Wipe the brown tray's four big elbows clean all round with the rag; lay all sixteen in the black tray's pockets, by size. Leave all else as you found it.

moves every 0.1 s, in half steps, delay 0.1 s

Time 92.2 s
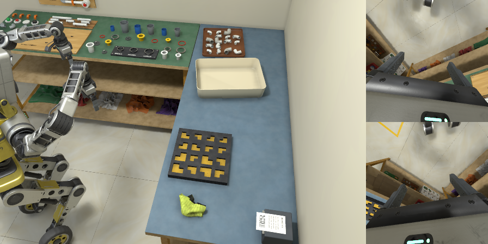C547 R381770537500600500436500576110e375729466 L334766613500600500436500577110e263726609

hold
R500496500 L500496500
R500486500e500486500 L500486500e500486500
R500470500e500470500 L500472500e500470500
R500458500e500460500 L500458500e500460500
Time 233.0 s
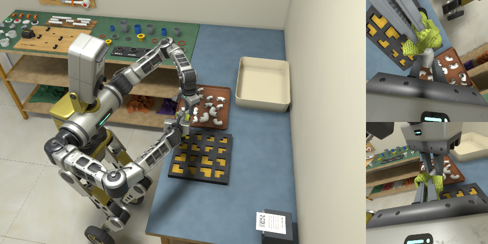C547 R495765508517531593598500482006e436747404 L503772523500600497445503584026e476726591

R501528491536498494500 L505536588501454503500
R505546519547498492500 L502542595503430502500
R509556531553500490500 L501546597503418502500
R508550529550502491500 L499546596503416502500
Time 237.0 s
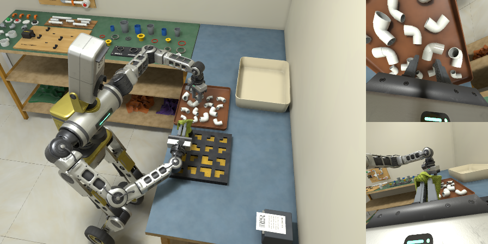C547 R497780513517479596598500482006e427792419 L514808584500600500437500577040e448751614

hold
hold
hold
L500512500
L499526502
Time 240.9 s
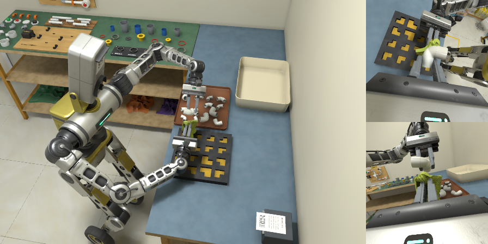C547 R503779512517479596598500482006e431789423 L506772523489577437401495511026e462743608

hold
hold
hold
R505500515 L494512475
R507498528 L491520454499498502500
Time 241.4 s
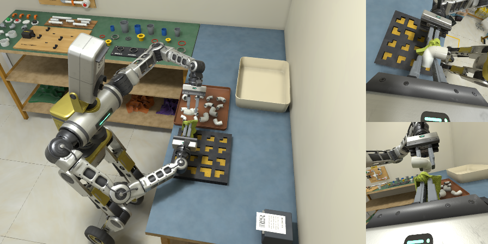C547 R503780513517479596598500482006e431789424 L506773521489577437401495511026e462742607

R498490511e505490496 L488518467501484514500
R487484483e494492468 L487508494505464529500
R479480477 L480504509514446542500
R478484486 L478502510522434549500
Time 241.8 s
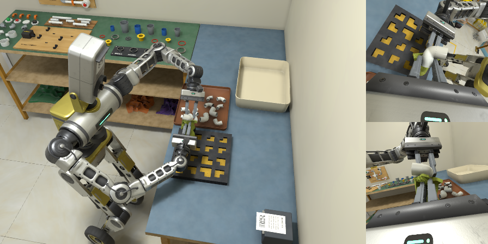C547 R501777512518480596598500482006e430788420 L503775518489578438404476487026e463742607

R479484489 L476498509527426552500
R481484488 L475496506530420551500e503484495
R486486489497500501500 L474492500531418549500e511478490
R490490489494500501500 L474490496531416545500e516474486
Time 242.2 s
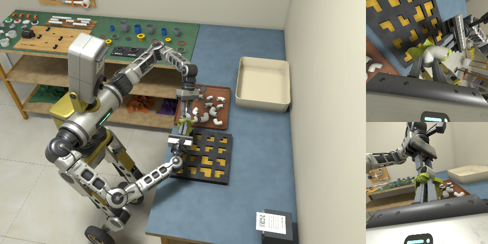C547 R497774509518480596598500482006e428787415 L497774519492586449442455433026e463740606

R492492490489500503500 L477490491529414541500e519470481
R493488493485500502500 L481490488525414539500e520468479
R494482494480500502500 L485492486522422533500e522468476
R499476497479500504500 L490494486521438523500e523468474
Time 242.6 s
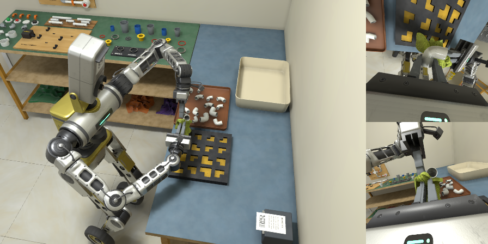C547 R495771507518491598598500482006e429780408 L493772517494593463505463407026e467733602

R502472501479500504500 L494494491519462512500
R504474500482500503500 L498496499515488502500
R510490499 L504502505505524491500
R514508497 L510504511496558483500
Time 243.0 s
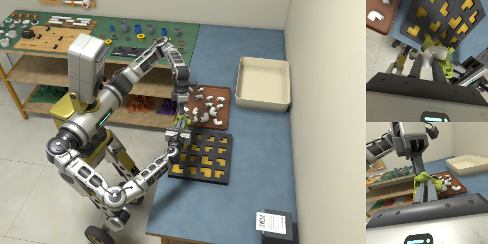C547 R496766507518503598598500482006e433769405 L493771516495596472514473405026e470729598

R512516496504500500500 L516506517492576479500
R508516495507500500500 L518506516490584475500
R504518498508500498500 L521506511487588471500
R503518499511500497500 L524506508487590471500
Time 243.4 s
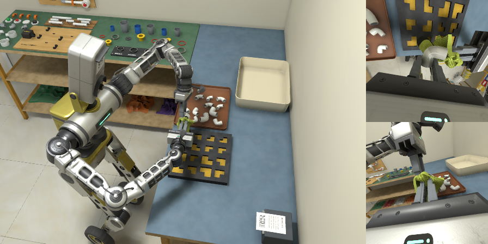C547 R498770506518499598598500482006e432774407 L497773519495595468453470417026e469734601

R505514503511500497500 L526506504487590468500e498508503
R507510507511500497500 L526504500485592467500e499504502
R508506510508500498500 L525502494486594466500e504502498
R510506511507500500500 L525502490487594464500e510500492
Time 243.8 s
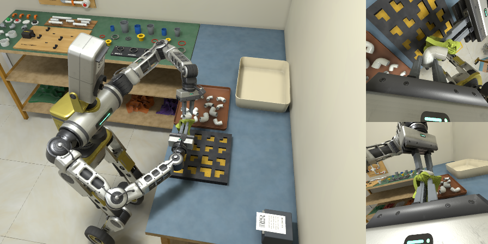C547 R500773507518491598598500482006e431780411 L502774520493593463407481470026e469735601

R515506507 L522498488489586465500e513496487
R521508504 L518496485492578467500e514492485
R529506499 L514494485496574469500
R533500497496500500500 L511494486499566471500
